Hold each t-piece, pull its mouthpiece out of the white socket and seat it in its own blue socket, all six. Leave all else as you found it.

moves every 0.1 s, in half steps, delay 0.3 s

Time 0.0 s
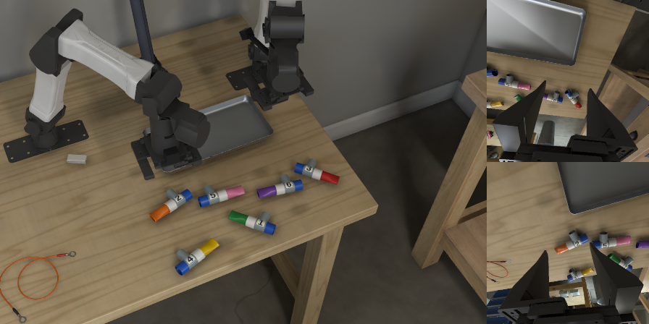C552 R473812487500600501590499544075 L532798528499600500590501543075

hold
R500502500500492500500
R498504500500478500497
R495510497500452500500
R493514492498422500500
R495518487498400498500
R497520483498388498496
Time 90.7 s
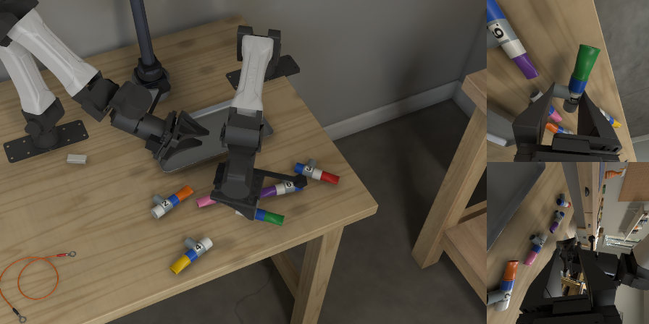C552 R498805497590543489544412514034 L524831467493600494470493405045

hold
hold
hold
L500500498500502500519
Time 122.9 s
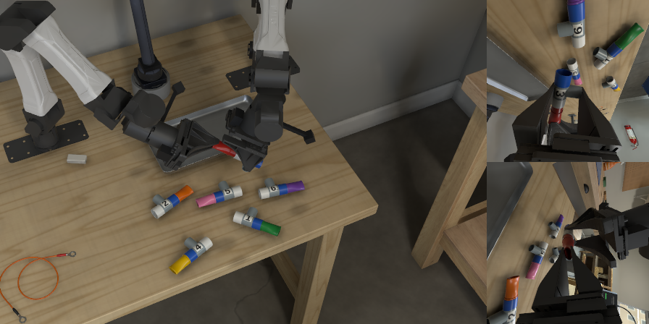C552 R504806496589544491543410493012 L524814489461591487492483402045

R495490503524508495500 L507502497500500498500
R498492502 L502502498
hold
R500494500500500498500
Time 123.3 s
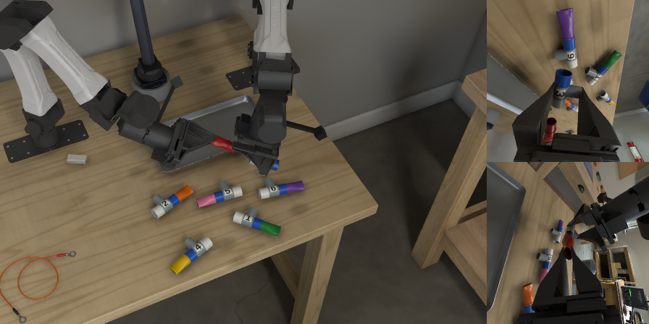C552 R503804497590542494538414467012 L530815488473595485491482402045

hold
L502500502500498500500
L503500505503492503500
L506500511509476506500
L506500522518454512500
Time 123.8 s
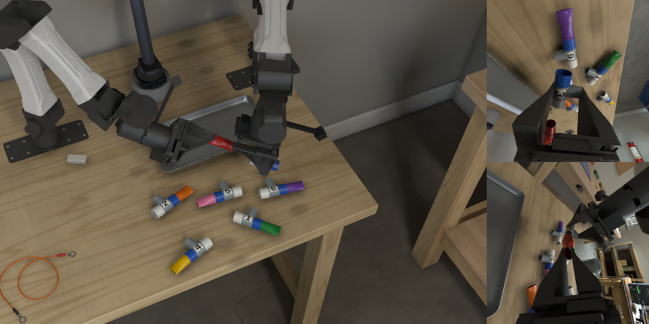C552 R503804497591542494537414464012 L530815488473595485491482402045

L503502535526428520500
L500502547535404526500
L495502550543388528500
L487504550549382529500
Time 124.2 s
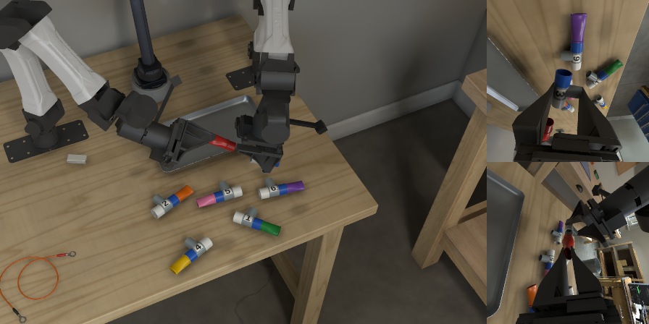C552 R503804497591542494537414464012 L531815490471595487511489401045

L481504543553382530500
L474502533555382530500
L470500524557384529500
L470498516559384529500
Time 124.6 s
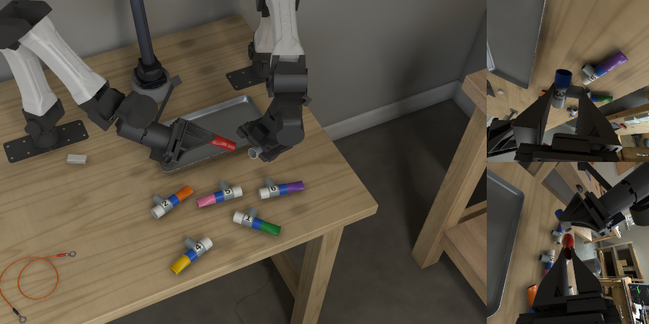C552 R503804497591542494537414464012 L530816500462592489577525441045

L470498506561384529500
L473496494564386528500
L479496483566390528500
R503498503 L485498474566392528500
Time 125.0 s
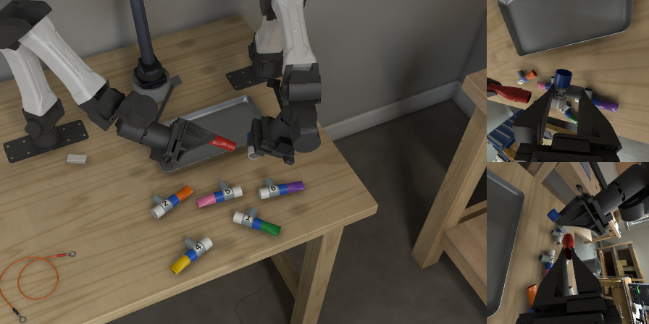C552 R503804497591542494537414464012 L525816503453588491585548521045

R506500501 L492500472562400526500
R510502500 L498500471555414522500
R511502498 L501502476541436519500
R511500498 L502502482528460514500
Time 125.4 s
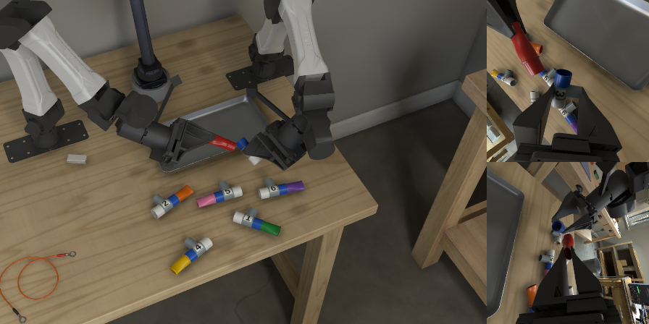C552 R503804498591541494537414464012 L522815500445583491546539580045

L502502490515480507500
hold
L498498498
hold
